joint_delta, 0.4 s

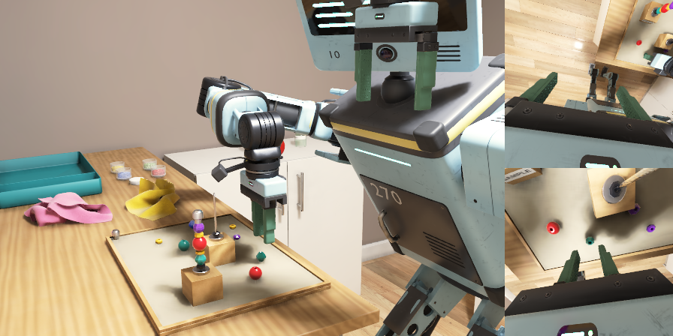R joints 138 24 -97 114 -76 84 -92, 419 -54 69, 0 0 -100, 0 -100 0, 35. L joints 17 139 56 101 145 -103 50, 362 237 362, 0 0 -100, 0 -100 0, 110. Torso joints 338. Base. Camera 835 784 445, -41 -88 -25, -90 43 -3

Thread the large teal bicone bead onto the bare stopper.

R467502477503457478501500 B500500500
